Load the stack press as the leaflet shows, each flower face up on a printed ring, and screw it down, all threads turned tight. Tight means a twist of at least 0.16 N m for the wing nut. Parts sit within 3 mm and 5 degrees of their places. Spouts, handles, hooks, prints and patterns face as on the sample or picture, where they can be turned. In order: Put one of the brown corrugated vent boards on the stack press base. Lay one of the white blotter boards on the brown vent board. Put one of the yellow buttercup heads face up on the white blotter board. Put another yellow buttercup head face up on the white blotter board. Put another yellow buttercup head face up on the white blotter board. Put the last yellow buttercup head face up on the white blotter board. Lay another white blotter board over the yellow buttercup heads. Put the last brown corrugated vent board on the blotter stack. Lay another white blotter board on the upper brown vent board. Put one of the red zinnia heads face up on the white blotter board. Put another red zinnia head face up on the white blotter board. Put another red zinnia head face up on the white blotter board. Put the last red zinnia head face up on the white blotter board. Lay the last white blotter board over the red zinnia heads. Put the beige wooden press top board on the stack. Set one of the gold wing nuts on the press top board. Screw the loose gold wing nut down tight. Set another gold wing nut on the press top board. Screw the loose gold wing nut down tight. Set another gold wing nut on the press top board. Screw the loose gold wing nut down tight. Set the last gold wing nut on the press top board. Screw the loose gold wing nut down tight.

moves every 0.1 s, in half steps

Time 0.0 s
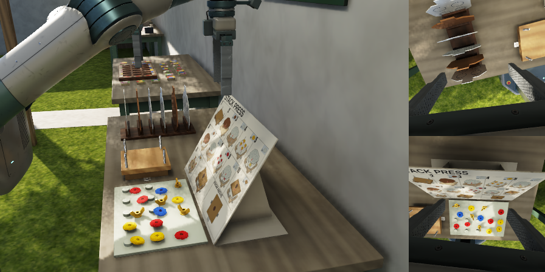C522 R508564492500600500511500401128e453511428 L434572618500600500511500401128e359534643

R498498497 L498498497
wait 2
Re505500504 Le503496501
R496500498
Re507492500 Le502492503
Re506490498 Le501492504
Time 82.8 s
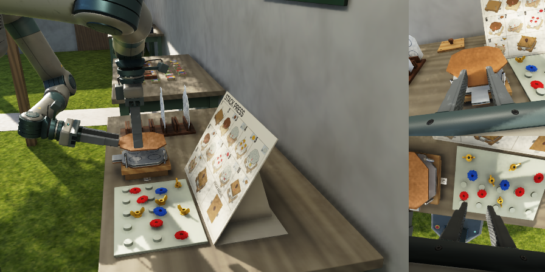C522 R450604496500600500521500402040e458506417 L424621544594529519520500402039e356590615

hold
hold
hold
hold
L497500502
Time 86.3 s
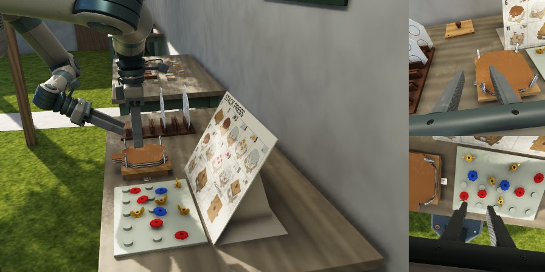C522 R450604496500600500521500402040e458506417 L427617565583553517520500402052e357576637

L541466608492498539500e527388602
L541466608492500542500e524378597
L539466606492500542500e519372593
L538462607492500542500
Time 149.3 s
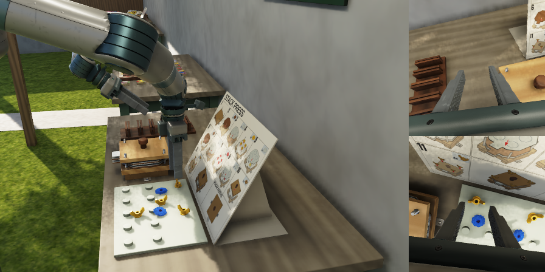C522 R473635511499600500531500405050e459527438 L443609586576564509511501401050e363548658

L499486611e431418563
L499486611
L498484609
L497486608
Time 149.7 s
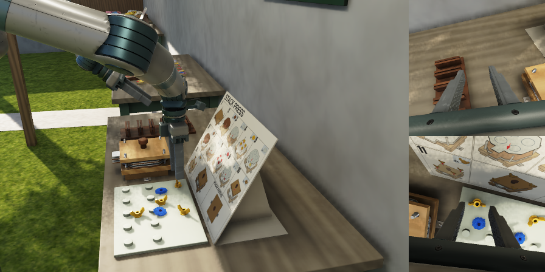C522 R474636512500600500531500405050e459528439 L444606608576564509511501401050e351534668

L497488600
L497490579
L498492554
L499494527
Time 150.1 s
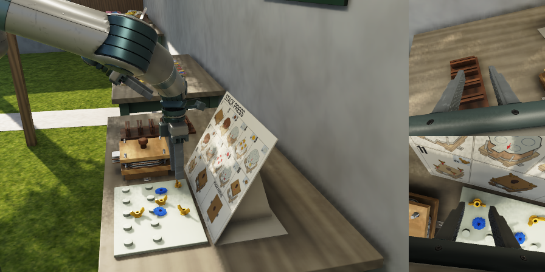C522 R474636512500600500531500405050e459528439 L444605622576564509511500401050e341525672

hold
hold
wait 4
L498498494
hold
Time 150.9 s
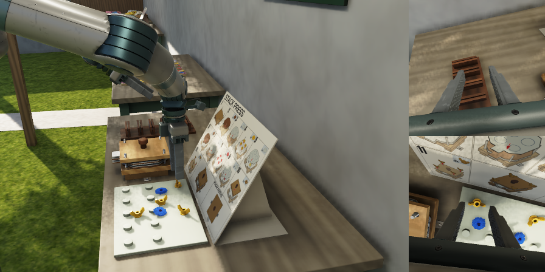C522 R474636512500600500531500405050e459528439 L444605623576564509511501401050e340524673

hold
hold
R499506498500498500500
R499514498
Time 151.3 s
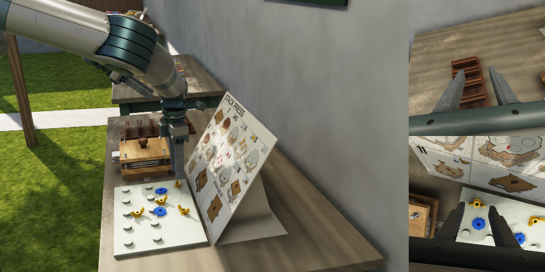C522 R474637512500600500531500405050e459528439 L444605622576564509511501401050e341524673

R498524497500496500500
R498530497
R498532497
R497530499
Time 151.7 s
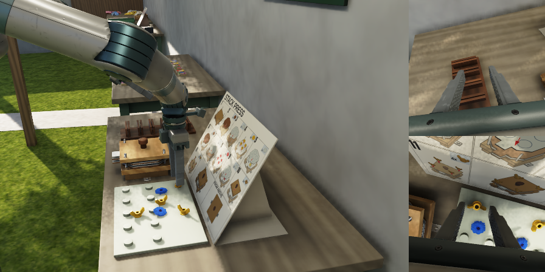C522 R474642512499600500533500405050e458531440 L444605622576564509511501401050e341524673

R499522498
R499514498
hold
R499502498
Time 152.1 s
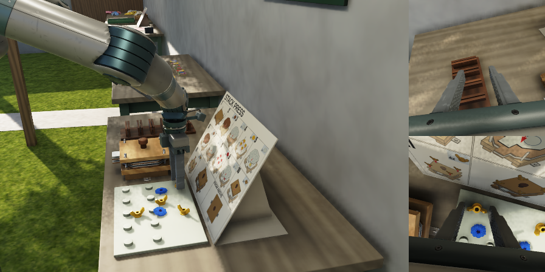C522 R474645512500600500533500405050e457533441 L444605622576564509511501401050e341524673

hold
R499500498499500498493
hold
R498498497500500500493
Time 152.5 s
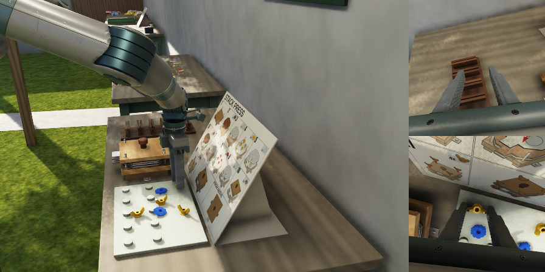C522 R474645512500600500533500405043e457534441 L444605622576564509511501401050e341524673

hold
R498498497502500499493
hold
R499492498
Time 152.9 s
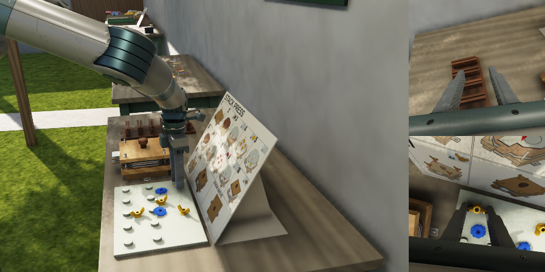C522 R474645512500600500533500405039e457534441 L444605622576564509511501401050e341524673

R499482498
R498466508e509478511
R498448523500502500500
R499436546500504500500
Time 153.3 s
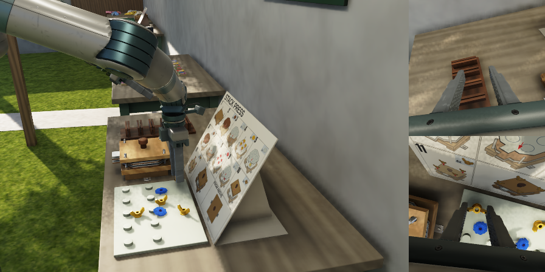C522 R474641514501600500532500405039e458530441 L444605622576564509511501401050e341524673

R501434569499508503500
R497440589498510501500
R493448601500512500500
R482456603502512499500e503486592
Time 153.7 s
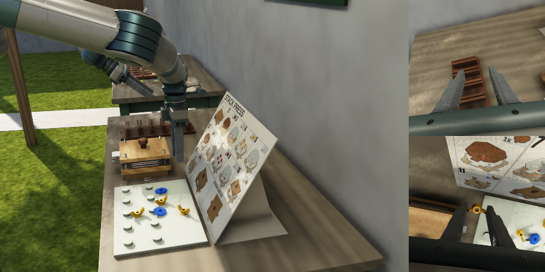C522 R474630528500600499527499404039e460527452 L444605622576564509511501401050e341524673

R476458605502512499500
R466462604502512499500 L498496497
R456466604500512500500
R446472603502512499500
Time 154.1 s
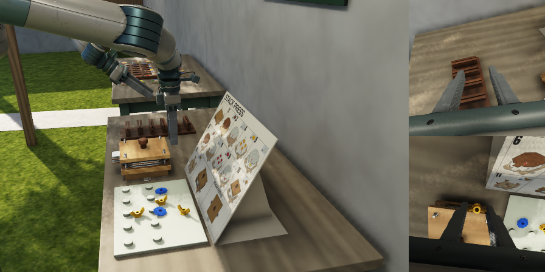C522 R468623549500600500519500402039e459525468 L444605622576564509511501401050e341524673

R440476598502512499500e481498594
R443482584502510499500
R455488562500508500500
R469492537
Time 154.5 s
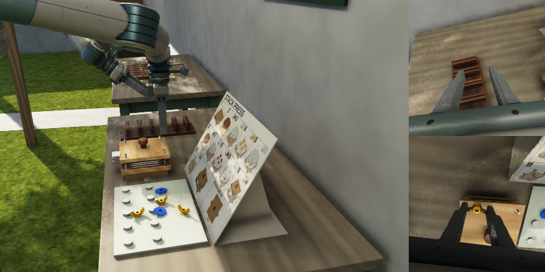C522 R459621563500600500513500401039e456524482 L444605623576564509511501401050e341524672

R484496516
R493496504503502501500
R497498499
hold
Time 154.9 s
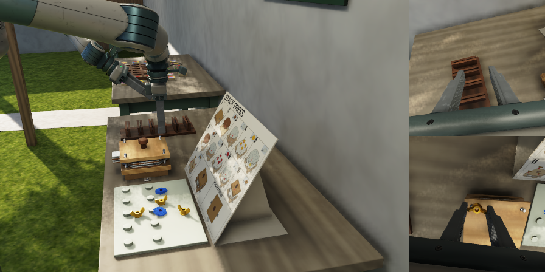C522 R458620565500600500512500401039e456525483 L444605622576564509511501401050e341524672

R498498497500500500500
R497498499
R496500501
R492504506
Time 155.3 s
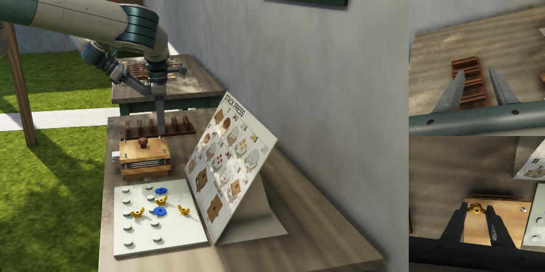C522 R458620565500600500512500401039e456525484 L444605622576564509511501401050e341524672

R487508509500502500500
R486510512
R488512508
R493514504
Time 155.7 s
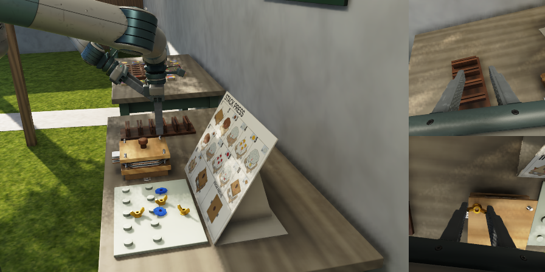C522 R456623567500600500511500401039e454527486 L444605623576564509511501401050e341524672

R496516501500494500500
R496516498500486500500
R498516497500480500500
R498512497500480500500
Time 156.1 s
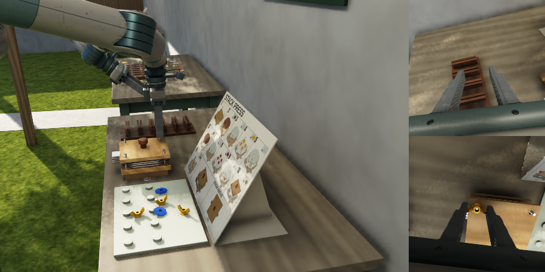C522 R456626567500600500518500402039e453528487 L444605622576564509511501401050e341524672

R499508498502482499500
R499504498502512499504
R499504498500562500500e495508503
R498502497500606500500 L499498498
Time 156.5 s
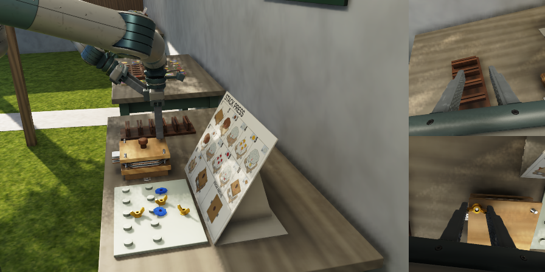C522 R456626567500600500504500400039e453529487 L444605622576564509511501401050e341524672

R498502497500630500500
R498500497500612500500e495518496
R498494497500572500500
R498492497
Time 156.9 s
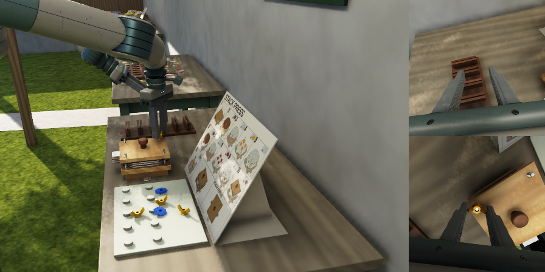C522 R456626567500600500450500413039e453532486 L444605622576564509511501401050e341524672

R498490497
hold
hold
R498490497500500500513
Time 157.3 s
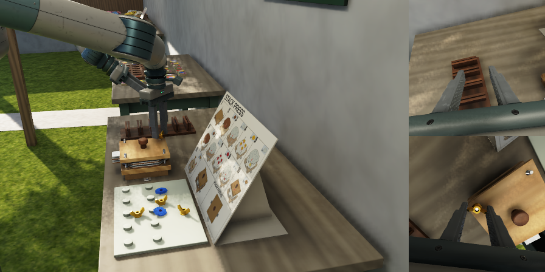C522 R456626567500600500446500416039e453532486 L444605623576564509511501401050e341524673

hold
hold
hold
R502500496
